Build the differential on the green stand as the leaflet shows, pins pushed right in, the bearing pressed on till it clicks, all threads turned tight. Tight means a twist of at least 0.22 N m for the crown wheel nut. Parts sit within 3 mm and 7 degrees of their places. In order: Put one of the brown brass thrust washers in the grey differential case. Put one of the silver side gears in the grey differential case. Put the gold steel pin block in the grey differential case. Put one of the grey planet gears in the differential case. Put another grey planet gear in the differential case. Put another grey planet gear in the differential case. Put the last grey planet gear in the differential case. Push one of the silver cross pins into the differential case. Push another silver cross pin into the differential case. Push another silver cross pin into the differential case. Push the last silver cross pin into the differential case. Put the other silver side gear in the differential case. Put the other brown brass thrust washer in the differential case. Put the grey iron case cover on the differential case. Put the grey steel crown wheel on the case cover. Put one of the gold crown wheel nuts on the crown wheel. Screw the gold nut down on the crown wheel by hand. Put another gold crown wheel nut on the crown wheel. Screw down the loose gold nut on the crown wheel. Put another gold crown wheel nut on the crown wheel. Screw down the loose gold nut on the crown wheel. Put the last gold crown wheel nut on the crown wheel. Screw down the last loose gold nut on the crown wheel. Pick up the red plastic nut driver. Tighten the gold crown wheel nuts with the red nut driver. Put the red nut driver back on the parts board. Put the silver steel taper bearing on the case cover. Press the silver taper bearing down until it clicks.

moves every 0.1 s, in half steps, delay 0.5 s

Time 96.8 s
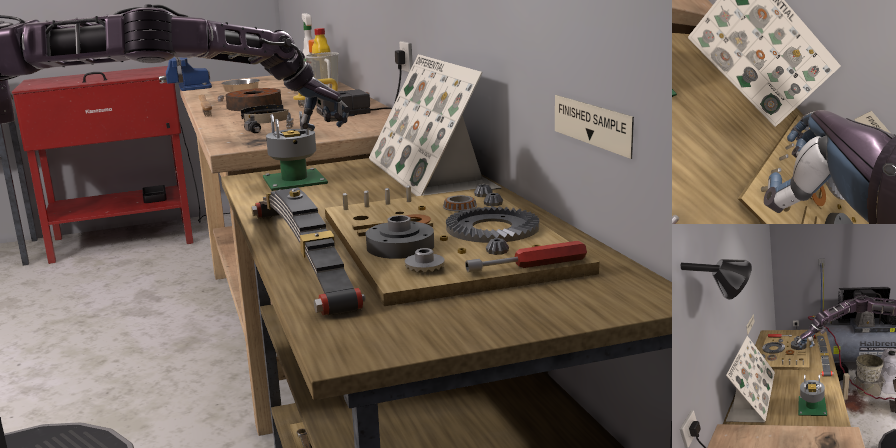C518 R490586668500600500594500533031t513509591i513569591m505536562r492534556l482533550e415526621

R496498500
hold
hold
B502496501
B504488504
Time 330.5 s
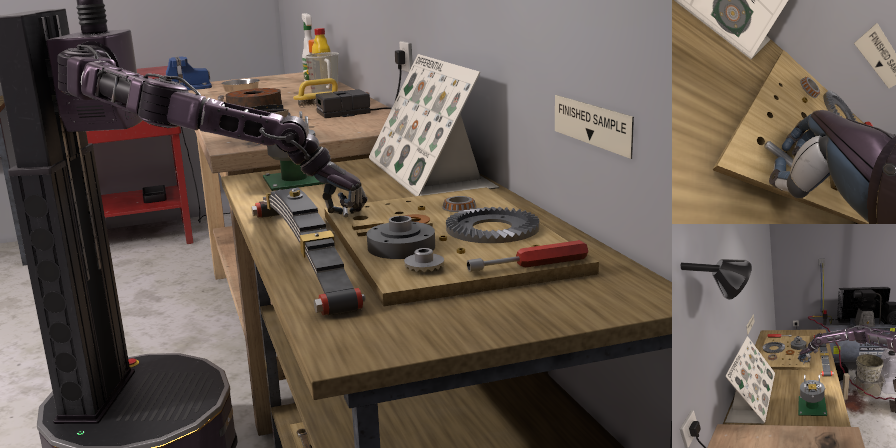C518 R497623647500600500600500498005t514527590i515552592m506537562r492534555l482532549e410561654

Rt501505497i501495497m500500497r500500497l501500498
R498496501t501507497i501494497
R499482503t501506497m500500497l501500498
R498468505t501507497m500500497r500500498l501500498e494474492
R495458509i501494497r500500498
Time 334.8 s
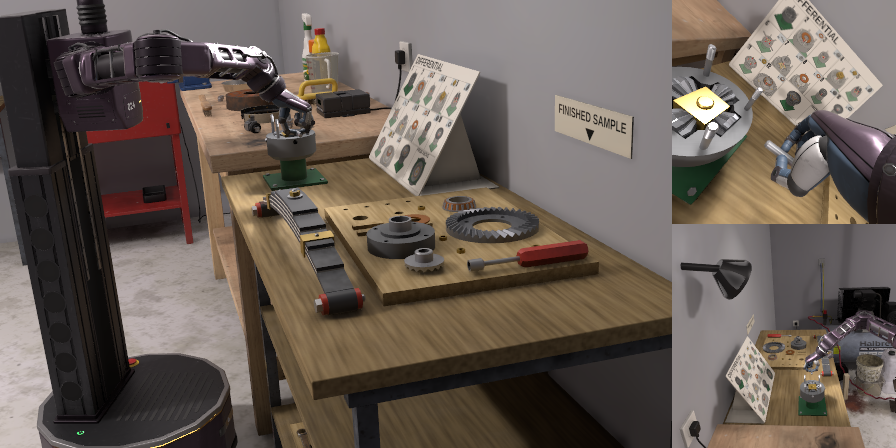C518 R471597716499600502597500523000t515530590i515547591m506538553r491536547l481535543e412540655

hold
hold
hold
hold
R501496502
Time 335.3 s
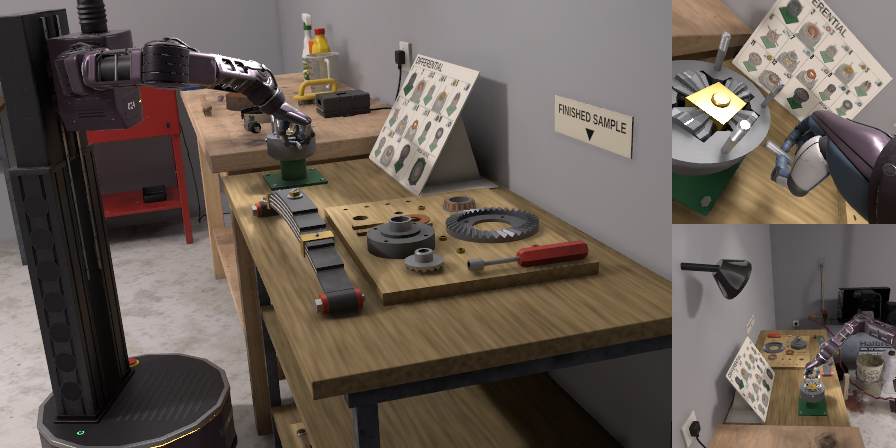C518 R471603719500600504598499521000t515530590i515547591m506538553r491536547l481535543e413543656

hold
R499498503
hold
hold
hold
hold
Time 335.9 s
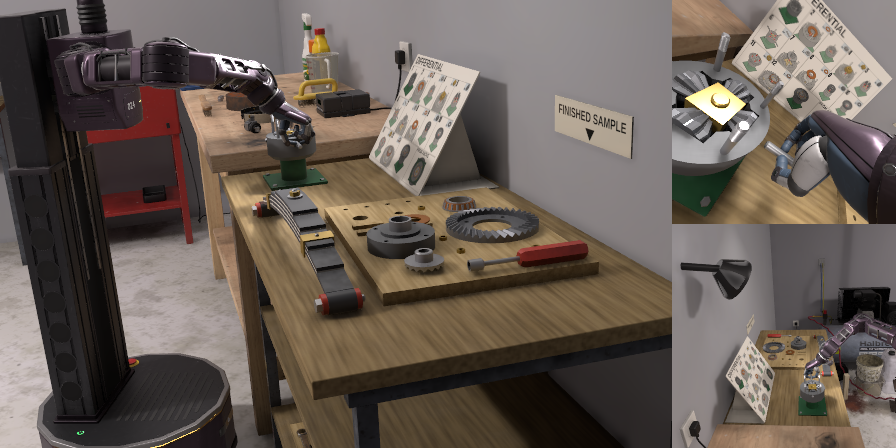C518 R471602719500600504598499521000t514530590i515547591m506538553r491536547l481535543e413543656

hold
R496498506504500503500
R495498509506500504500
R496500511506500504500
R495500509
R496498511
R495498509
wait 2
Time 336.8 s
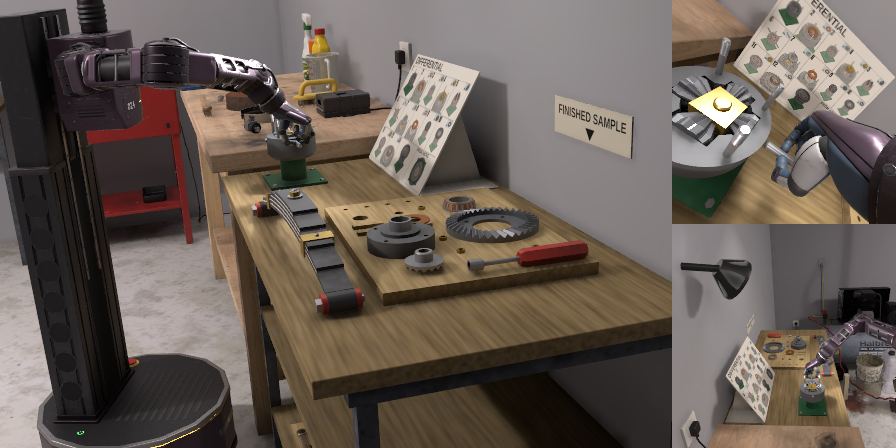C518 R471602720498600508598500521000t514530590i515547591m506538553r491536547l481535543e413543656

R499498503
hold
hold
hold
hold
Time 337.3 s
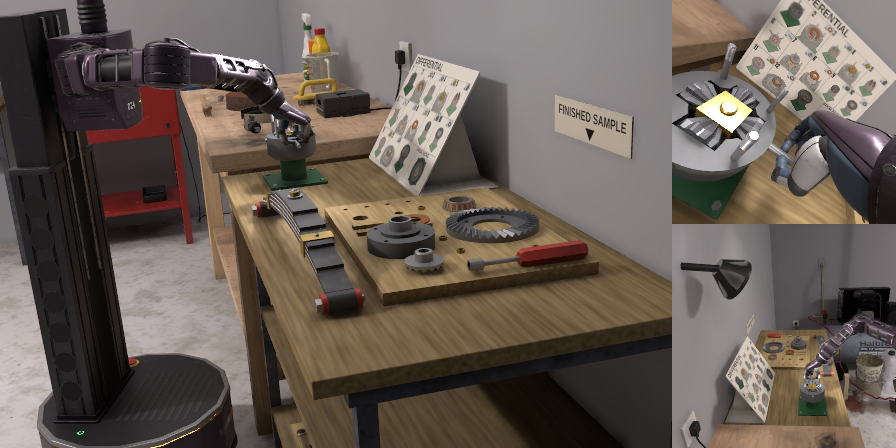C518 R470602722498600508598501521000t514530590i515547591m506538553r491536547l481535543e414543657

hold
R498500505507500501500
R495500509512500501500
R496498511514502502500
R495498513515500504500
R497498512515500504500
R496500511512500503500t501504498i501495497
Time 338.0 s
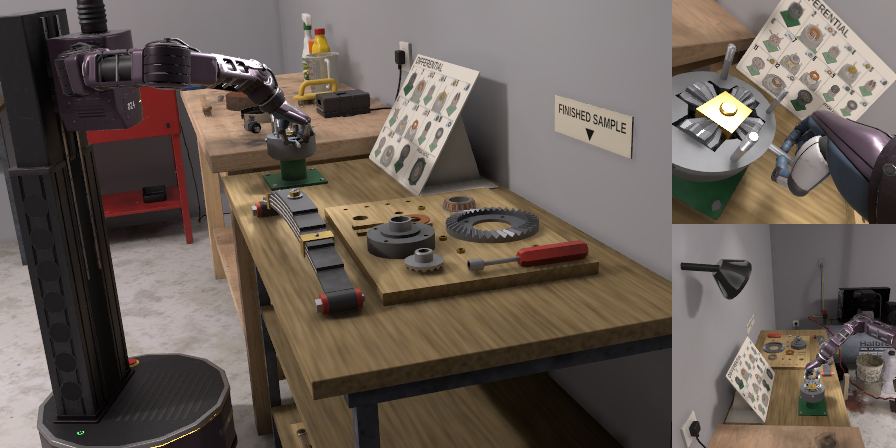C518 R470602722497599510598501521000t514530590i515547591m506538553r491536547l481535543e413543657

Rt500502499i500498499
Rt500499500i500501500
R499498503502500499500t500497500i500503500
Rt500495500i499505500
Rt500494500i499507500m500499504r500500503l500499503
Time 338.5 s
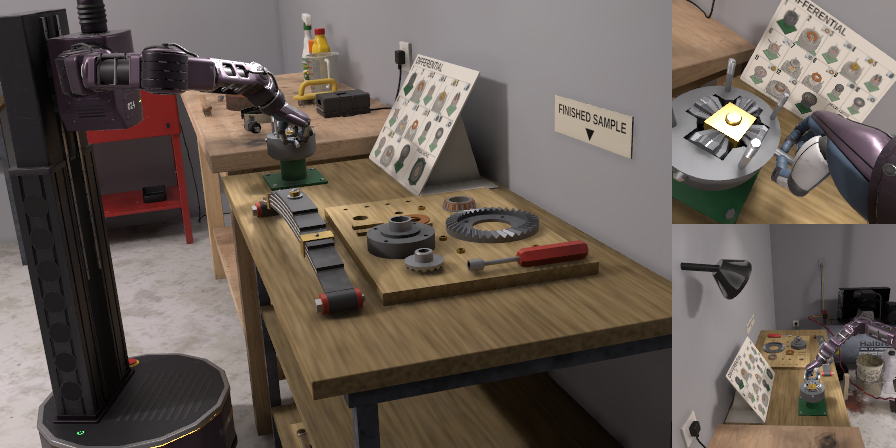C518 R469602725495597522598501520000t514530590i515547591m506538553r491536547l481535543e412546655

Rt500497500i499505500m500500505r500499503l501498504
Rm500500505r500498506l501497504
Rm500500505r500499504l501499504
Rm499499504r500500503l500500503
Rm499499504r500500502
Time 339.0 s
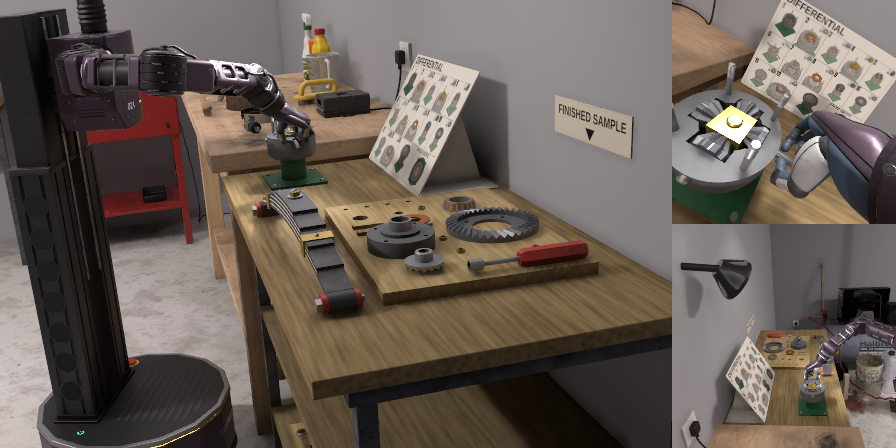C518 R469602725495597524598500520007t514525590i515552592m506538553r491536547l481535543e412546654

Rr500499502
Rr500500502l500500501
R498500501r500500501
R500502491510500502500r500500501
R502506481520500504500
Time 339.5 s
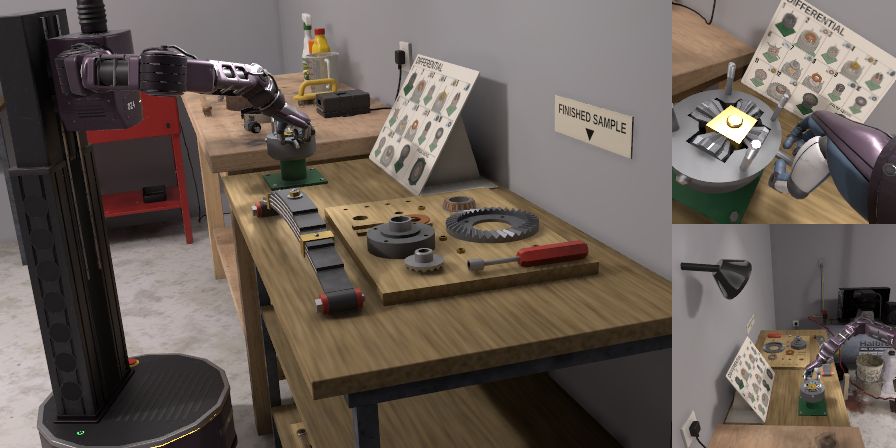C518 R469602725495597524598500520009t514524590i514555592m505536561r491534554l482533549e412546654

R506504471517500503500
R505502469
R504502471
R500502478
R492500484
R486500489
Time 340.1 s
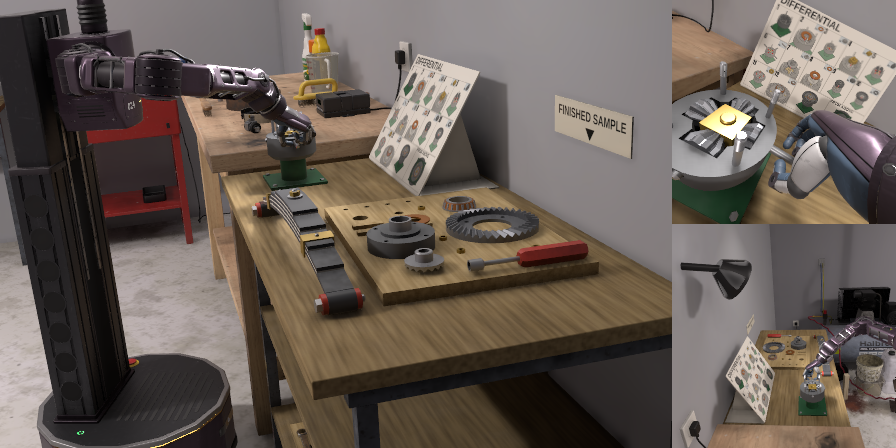C518 R470603722493594533598500520009t514524590i514555592m505536562r492534555l482533550e409548651

R482498495
R483498502
R488498512
R492498520
R495498522
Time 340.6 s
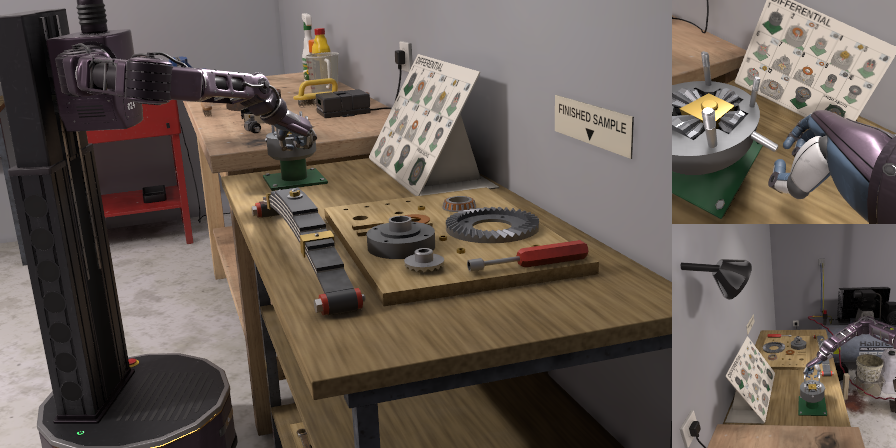C518 R469603716493594533598500520009t514524590i514555592m505536562r492534555l482533550e405549648

R493498523
R493498523e511492508
R493496521e509488509
R495496522
R493498521
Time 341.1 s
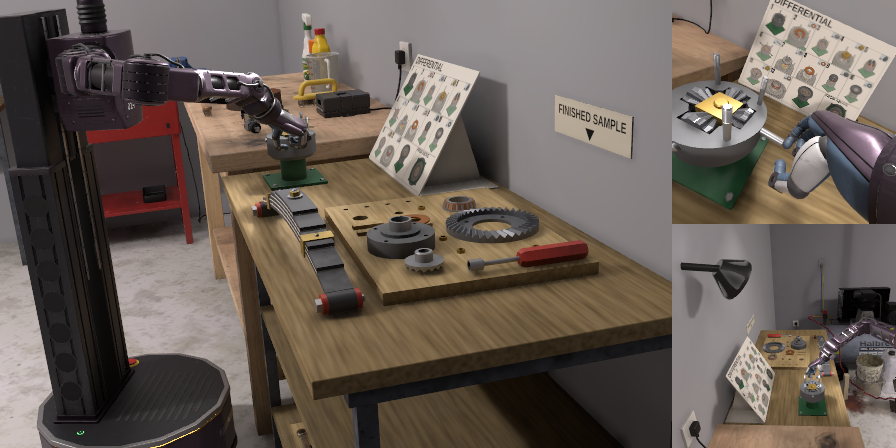C518 R467603718493594533598500520009t514524590i514555592m505536562r492534555l482533550e405549648

R495496518
R495500513
R497500508
hold
Ri500499500
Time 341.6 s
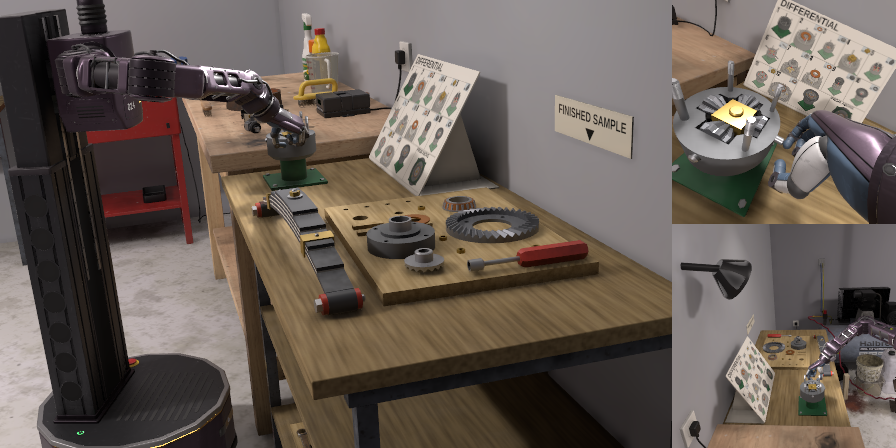C518 R466603724493594533598500520009t514524590i514555592m505536562r492534555l482533550e407548650

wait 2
R501498493
R504496480
R504482476
R504468480
R503464488
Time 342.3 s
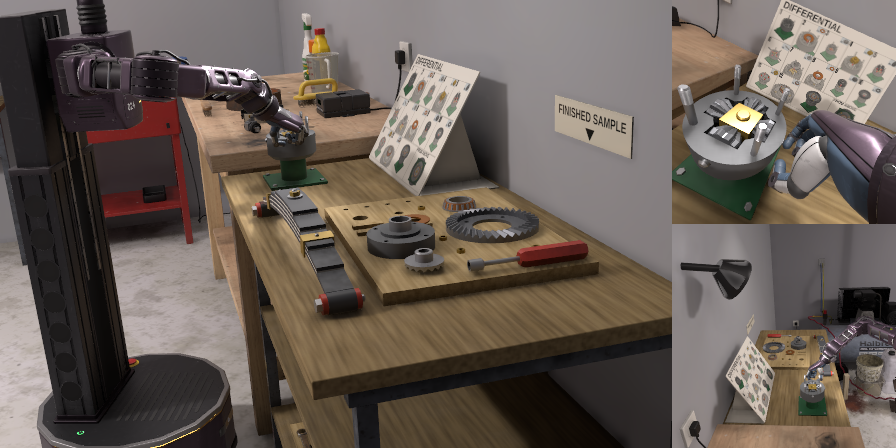C518 R465603725493594533598500520009t514524590i515555592m505536562r492534555l482533550e408548651

R501472493
R498484496
hold
R499498503
hold
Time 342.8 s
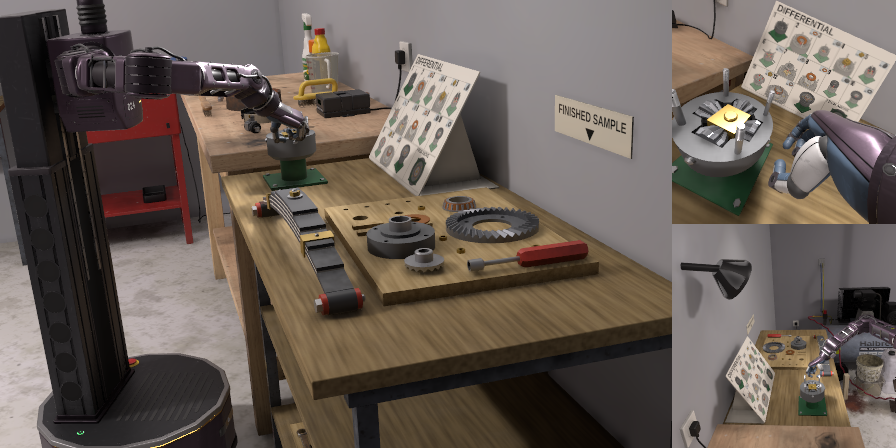C518 R466598720493594533598500520008t514524590i515554592m505536562r492534555l482533550e405545648

hold
hold
Rt500500501i500501502m500500501
Rt501494507i499508508m500501510
Rt500482513i501520513m499508527
Rt501471513i504529511m499532540
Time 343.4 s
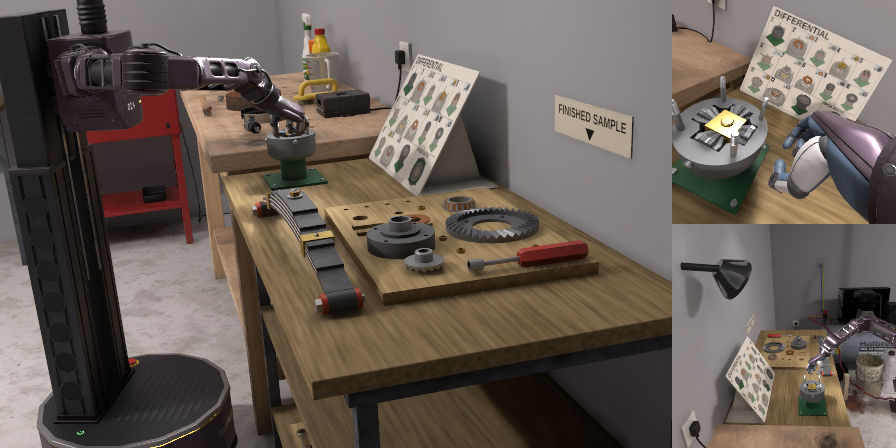C518 R466596719493594533598500520008t514524590i515554592m505536562r492534555l482533550e405544648

Rt499471506i505523505m500551533
Rt498481500i505512500m501542517
Rt498491498i503505499m502528503
Ri502505498
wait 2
Ri500503499
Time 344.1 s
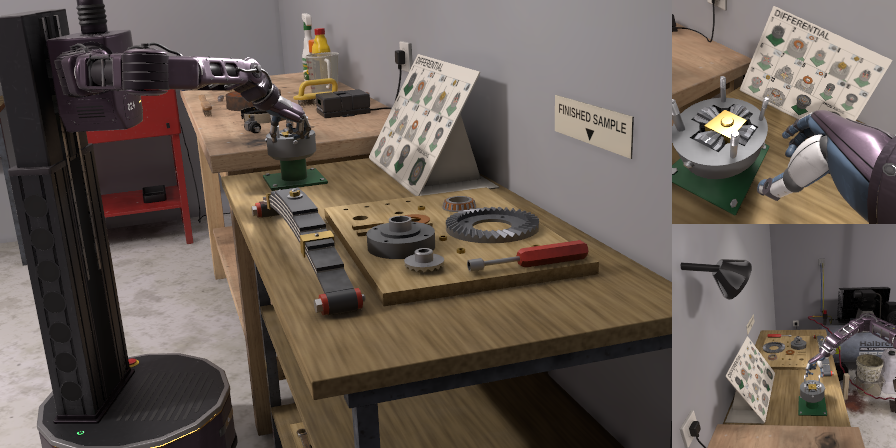C518 R466596719493594533598500520071t514495605i518585606m504572605r492534555l482533550e405544648

B501498501
B503492502
B506482505
B510473507
B514464510
R501500497 B517456512
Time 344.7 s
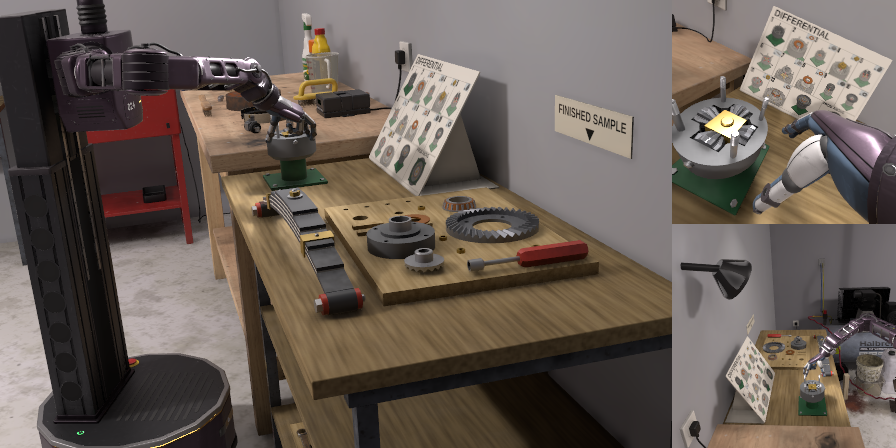C518 R466596719493594533598500520081t513489603i520586605m505589605r492534555l482533550e405544648

B519450514
B521445516
B522441517
B523438517
B524437517
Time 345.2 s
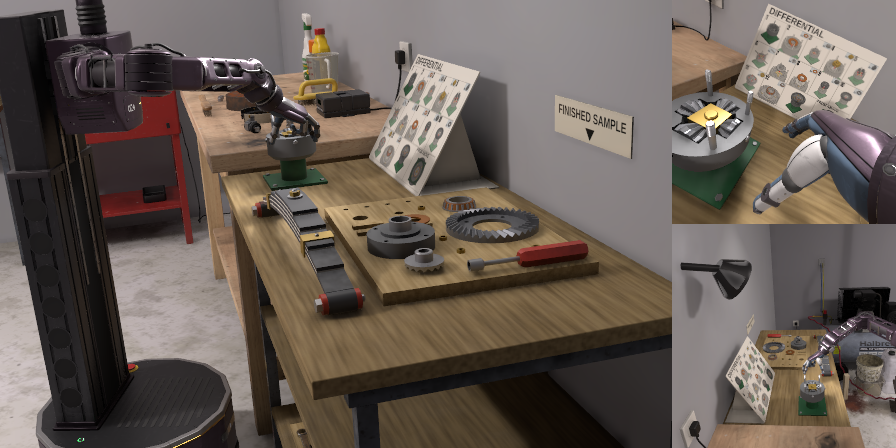C518 R470596710492594533597500523081t513489603i520588605m505589605r492534555l482533550e412544634

B524437517
B524438517
B523441517
B520447515
B518452514
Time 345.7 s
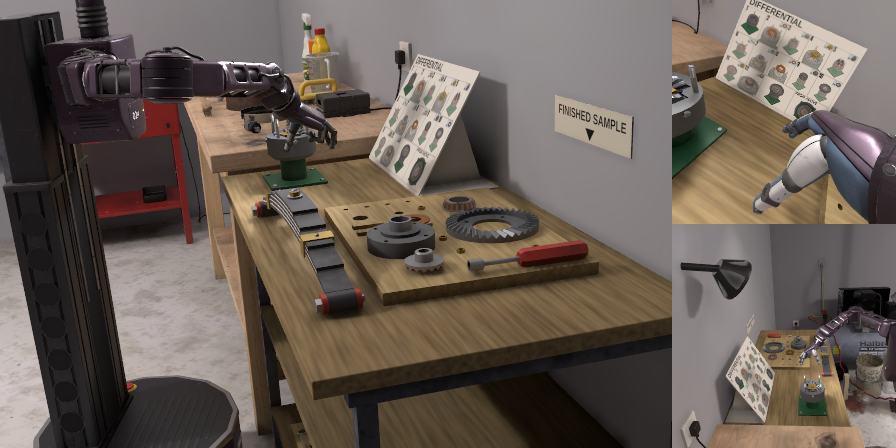C518 R481596686490594533596500528081t513489603i520588605m505589605r492534555l482533550e427544607

B515459512
B512467509
B509475507
B506485504
hold
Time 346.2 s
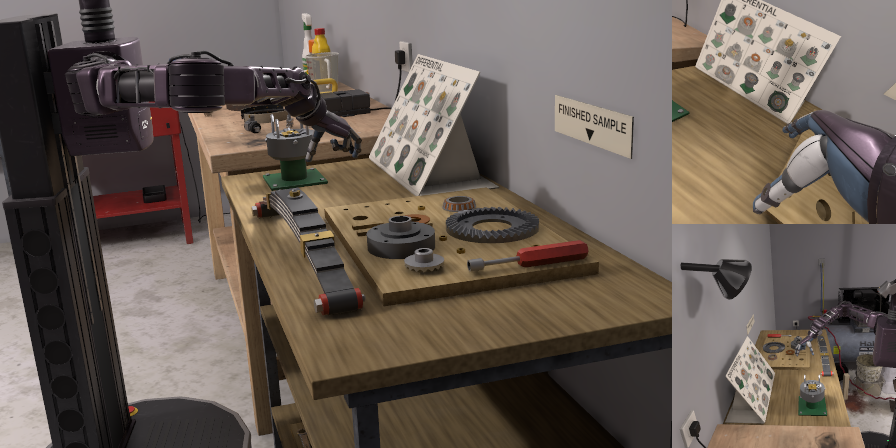C518 R493596663488594532594500534081t513489603i520588605m505589605r492534555l482533550e444544582

hold
hold
hold
hold
hold
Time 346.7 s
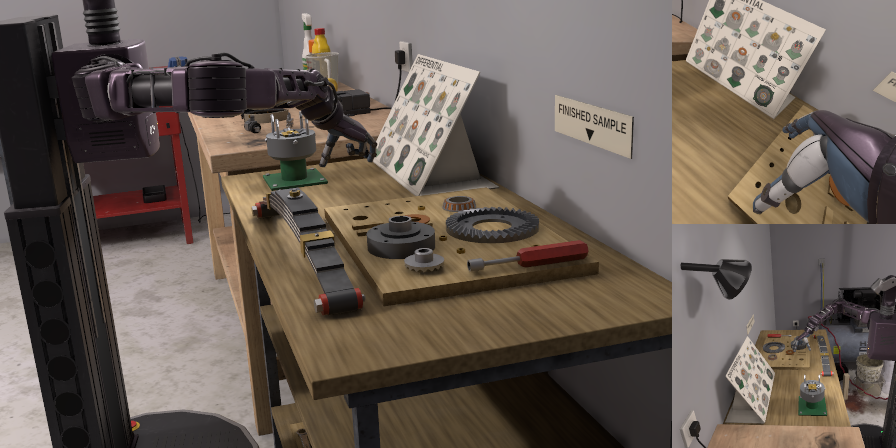C518 R499596653487594532593500536081t513489603i520588605m505589605r492534555l482533550e450544573

hold
hold
R505500482497500499500t500506502i500493501m500493500
R513502458495502498500t500512502i500488501m500488500
R522504430492504497500t500511501i500489500
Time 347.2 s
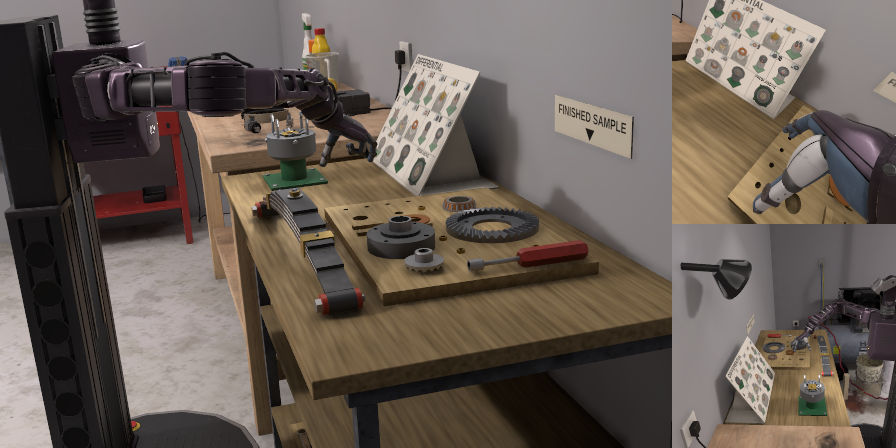C518 R499596654487594532593500536081t513489603i520588605m505589605r492534555l482533550e450544573

R527506409490504498500t500512500m500489500
R532506396489504496500t500508500i500494499m500488500
R534508391487506495500t500510500i500490500m500488500e465498468
R536508390487506495500t500502500i500498500m500499500e470496474
R537506391488504497500t500507499i500497499m500499499r500500499l501500499
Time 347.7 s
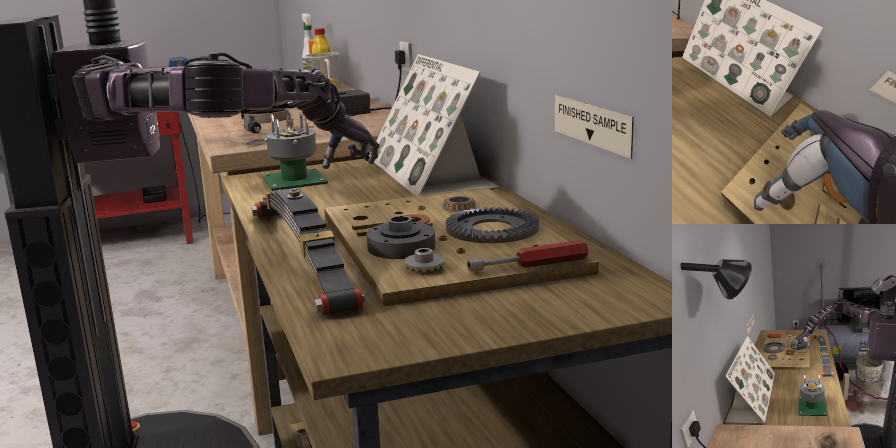C518 R501596648488595529593500536070t513497605i520578607m505581606r492534555l482533550e447544569

R536506390488504497500t500502500i500497500m500498500r500500501l501499500
R536508390487506495500t500503500r500500501
R536508390487506495500t500501500i500499500m500499500r500500501
R534508391487504495500t500507499i500497499m500497499r500500499l500500499
R536506390487504495500t500502500i500498500m500498500r500500499l500501500
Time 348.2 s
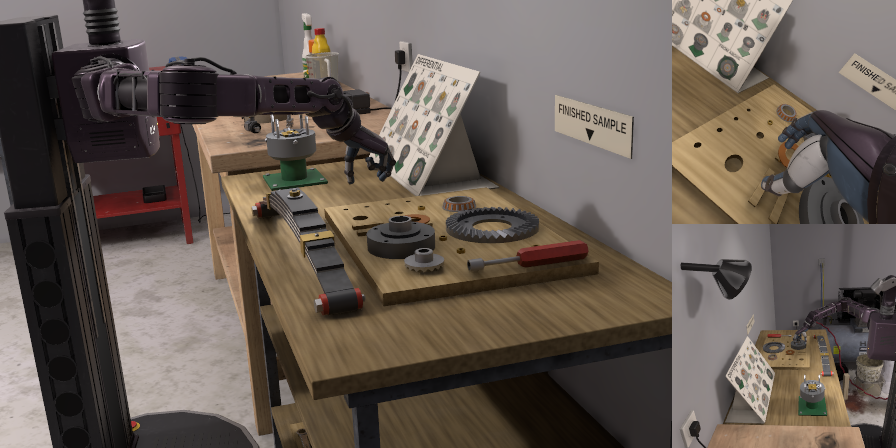C518 R510598620492598520595501531048t513508605i520569606m505569606r492534555l482533550e439545562

R534508391487506495500t500505500i500496500m500496500r500500498l500501499e510506506
R533506398487506495500t500498500i500501500m500500501r500500501l500500501e516504510
R530506406488504494500t500499500m500501500r500500501
R523504427489502496500i500502500r500500501
R517502452
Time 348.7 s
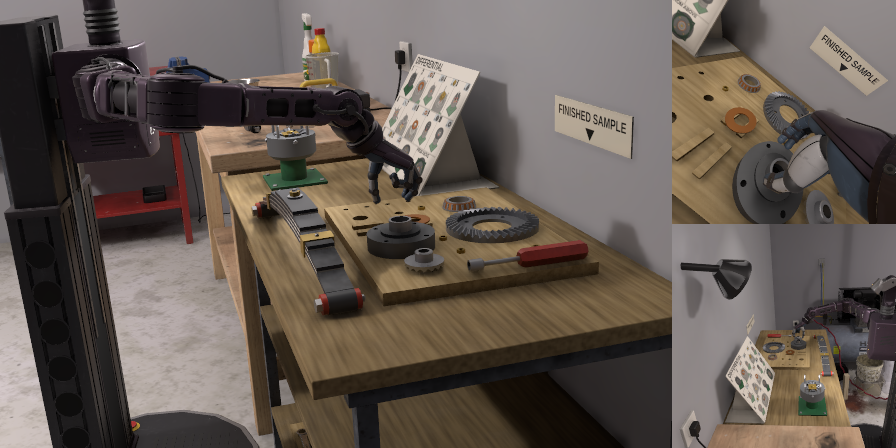C518 R520601591496599510596501528039t513514604i520565605m505565605r492534555l482533549e436548560

R507500479
R502500495497502499500
R498498501
hold
hold
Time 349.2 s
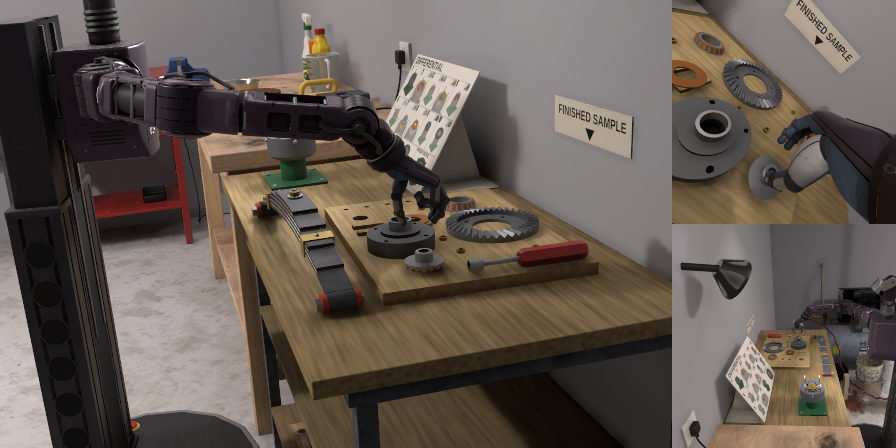C518 R528602566500600501597500524038t513514604i520565605m505565605r492534556l482533550e440550563

hold
hold
hold
hold
hold
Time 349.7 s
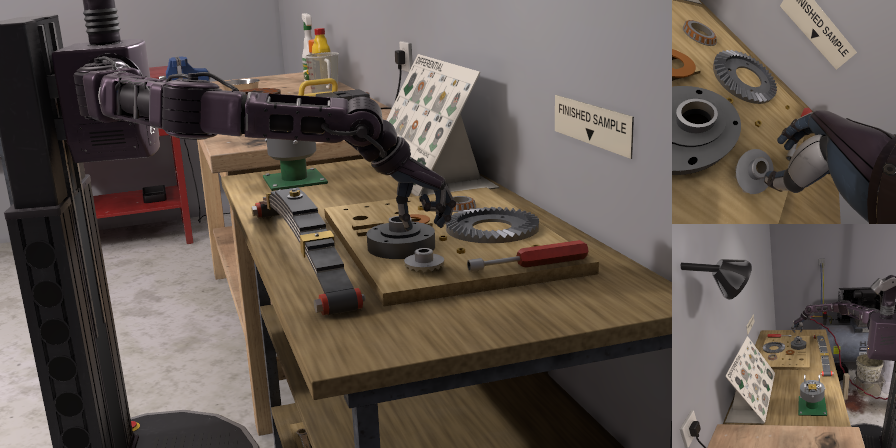C518 R529603565500600500597500523039t513514605i520565605m505565605r492534556l482533550e441550563

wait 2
R496512502
R496526500
R496538500
R496542500
R496536500
R496528502
R497524504
R499520503
R498512501
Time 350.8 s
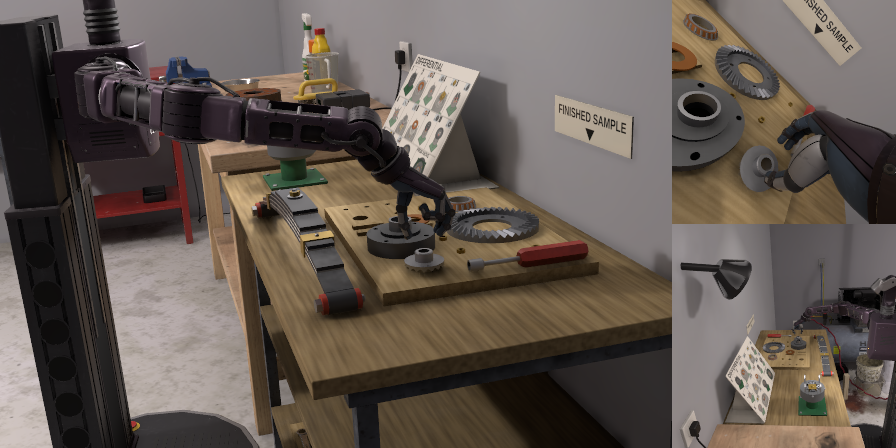C518 R528607564500600500597500523039t513514605i520565605m505565605r492534556l482533550e441552564

hold
hold
Rt500505500i500495500m500495500
hold
Rt500505500m500495500
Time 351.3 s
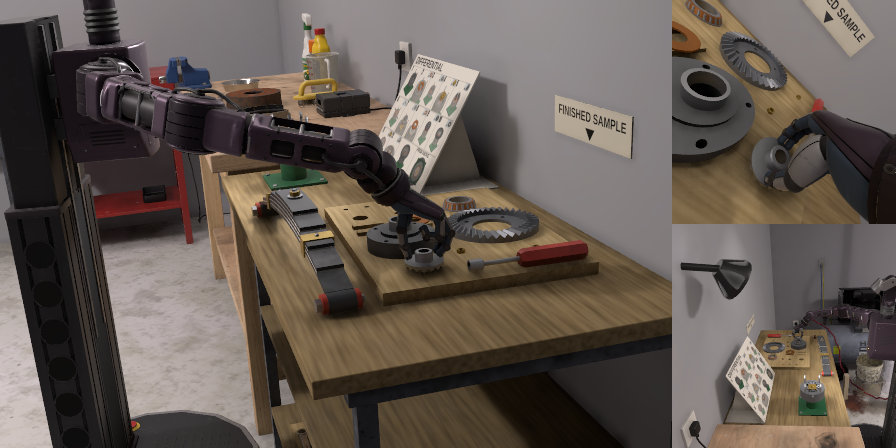C518 R528616564500600500597500523039t513514605i520565605m505565605r492534556l482533550e442557565

Rt500505500i500495500m500495500
Rt500504500i500495500m500495500
Rt500504500m500498500
Rt500503499i500498499m500498499
Rt501513497i499495499m500495498r500500498l500500499
Rt502521493i499491497m500490496l501500498
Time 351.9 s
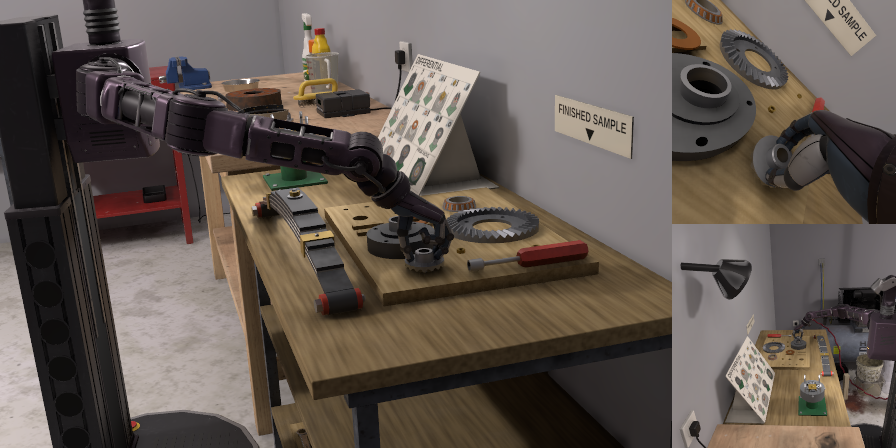C518 R528616564500600500597500523029t513518605i520560605m505560605r492534556l482533550e441557565

Rt502524492i499489497m499489496r500500497
Rt502520494m499490497l501500498
Rt501516496i499491498m499492498r500500498l501500498
R497496504r500500498
R497484504r500500498l500500498
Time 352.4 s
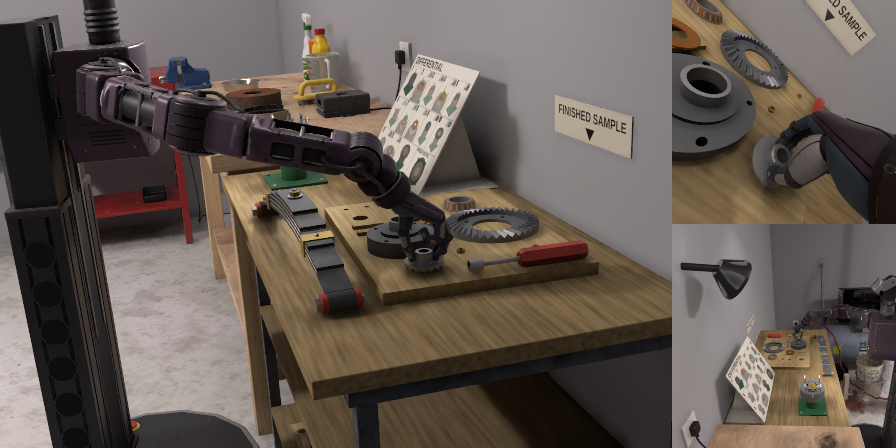C518 R528616564500600500597500523024t513522604i520558605m506557605r492534555l482533549e442557565

R497468504t502516495r500500498l500500498
R498456505t502517495r500500498
R496452506500498500500t503518494i498487496r500500498l500500498
R496454506t501509497i499494499m500495499r500501498l500501499e493476495
R495450509t500506498i499496499m500495498l500501499e492470493
R493432519500498500500t498491505i501503502m501500502r500500506l500500506
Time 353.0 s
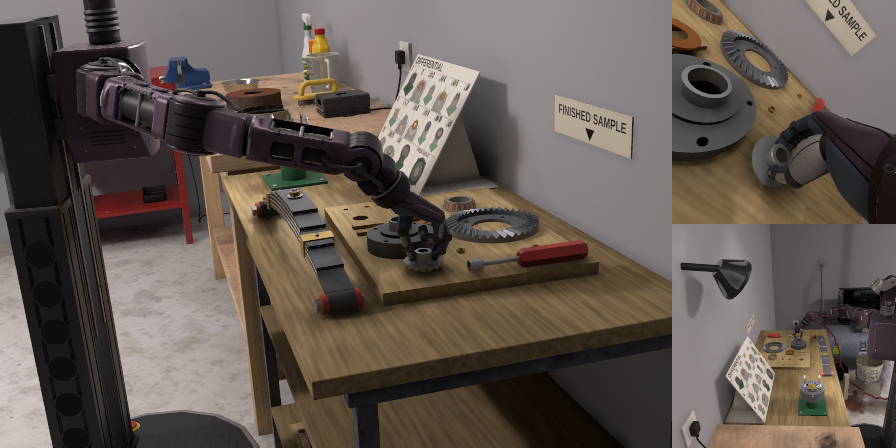C518 R528615564500600500597500523021t512523604i520558605m504554605r492533551l483533546e441555564

R491412527t499491505i501501502m501500503
R489410528500496500500t499493504
R490444516t500500502i501498501m500497501
R496480506t500503500i500496500m500495500
Rt500504500i500495500m500495500
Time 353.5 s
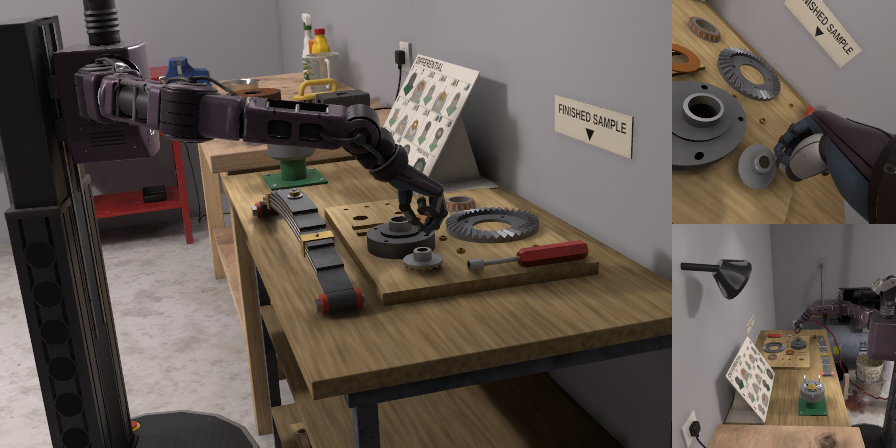C518 R527602565500600500597500524000t514540599i519548603m505546602r492534549l482534544e439548562

Rt500504500i500495500
Rt500502500m500499500
Rt501511496i499495498m499494497r500501499l500500499
Rt502520491i497491496m499490494r500500498l500500498
Rt502521491i497491496m499489494r500500497l501500498
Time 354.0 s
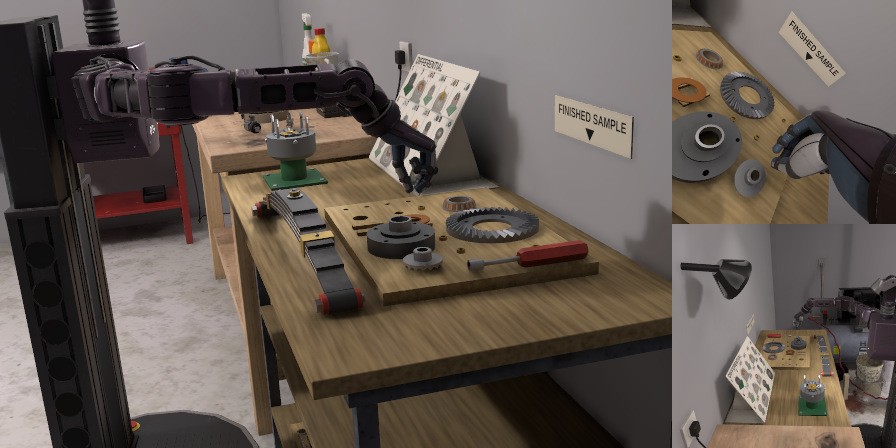C518 R526589569500600500597500526000t513534604i520547605m505544605r492533555l482533550e437544561

Rt501510496i499496498m499495497l501500498
Rt500502499i500498499m499499499r500500498l501500498
Rt500500499i500499499m501500500r500500498l500500498
Rt500501499l500500498
R498500501t500502499i500499500m500499500
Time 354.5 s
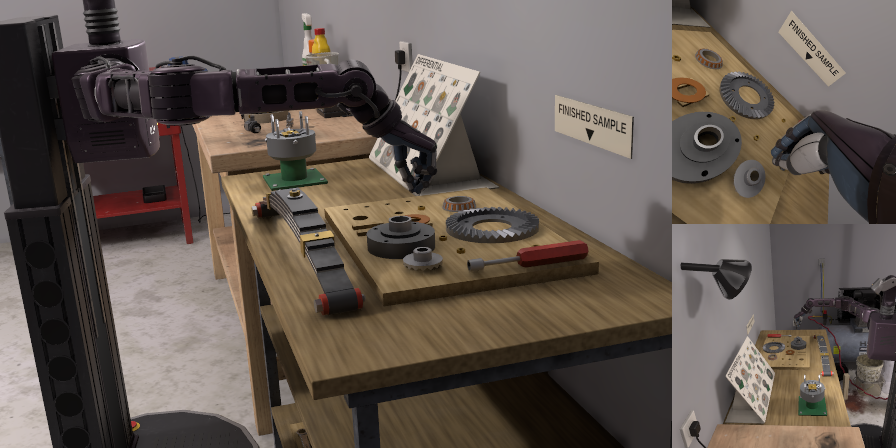C518 R526589569500600500597500526000t513538604i520543605m506541605r492534554l482533549e438544561

R499514498t500496501i500504501m500505501r500501500l500500501
R500534496t499484501i502513501m500516501r500500502l500500502
R502556490t499477500i501518500m500521500l500500503
R505570487t499479500i500518500m500520500r499501503
R503568488r499501503
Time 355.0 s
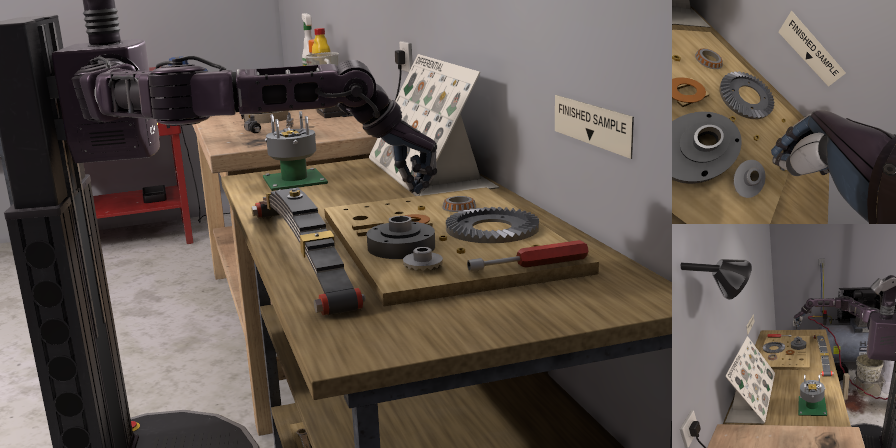C518 R526589569500600500597500526000t513537603i520544605m505541605r492533551l482533546e438544561

R502562490t500495501i499505500m500505500r500500502l500500502
R500548496t500499500
R498540501r500500501
R497530504
R498526501
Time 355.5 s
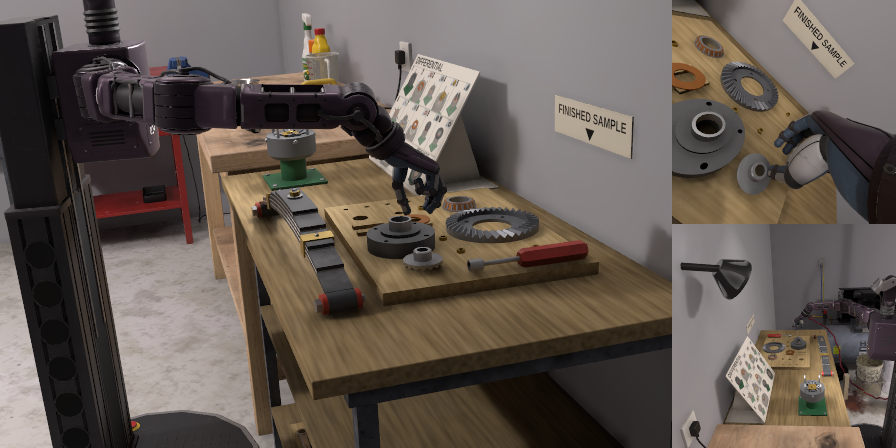C518 R527601567500600500596500526034t512516604i521563606m505563606r492534553l482533549e439550562

R498522501
R499520503
R497510504
hold
hold
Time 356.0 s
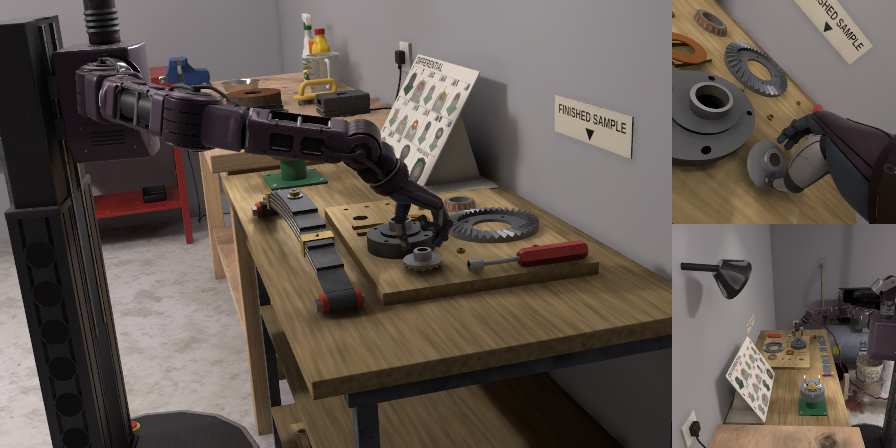C518 R527613566500600500596500526039t512514604i520565606m505565606r492534555l482533550e441556564

Ri499500499
hold
hold
hold
hold
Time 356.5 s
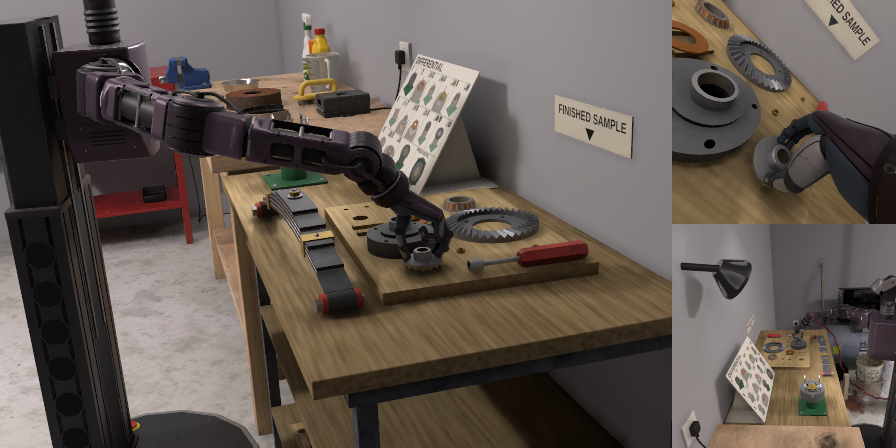C518 R527616566500600500597500526039t512514604i520565605m505565605r492534556l482533550e441557564

Rt500505501i501496501m500495500
hold
Rt500505500i500496500m500495500
Rt500506500i500494500m500495500
Rt500506500i500494500m500495500
Rt500505500m500497500
Rt500504499i500498499m500498499
Rt501513496i499494498m500494497r500500498l500500498
Rt502522493i498490497m500489496
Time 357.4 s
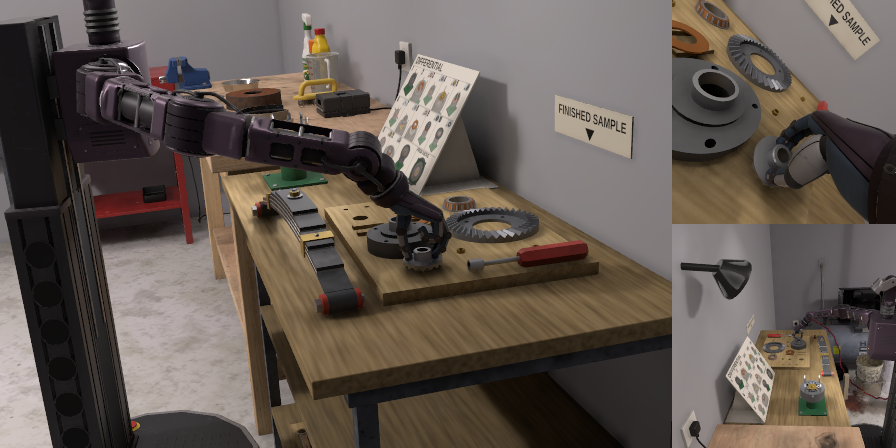C518 R527616566500600500597500526030t513518605i520561605m505560605r492534556l482533550e441557564

Rt503524491i498488496m500488495r500500497l501500498
R499498503i498487497m500487496l501500498
Rr500500498
Rr500500498l500500498
Rr500500498l500500498
hold
Rr500500498l500500498
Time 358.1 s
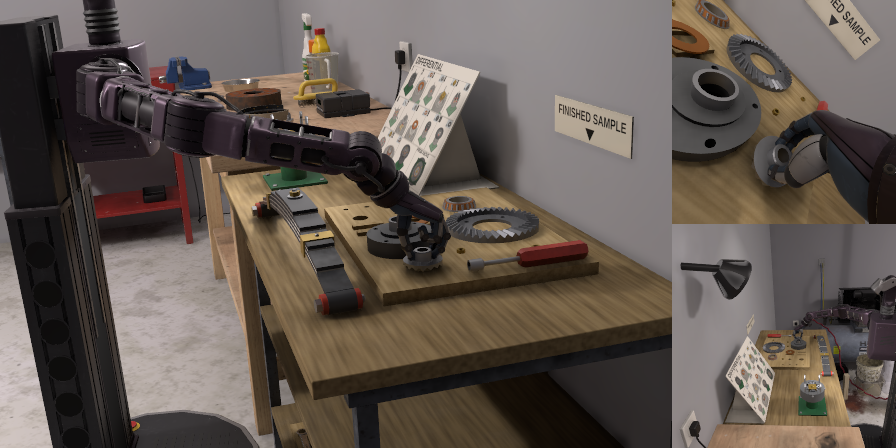C518 R527616566500600500597500526023t513522604i520557605m505557605r492534552l482533547e441557564

hold
hold
Rr500501498l500501498
Rt499516495i499493498m499491497
hold
Rr500501499l500501499
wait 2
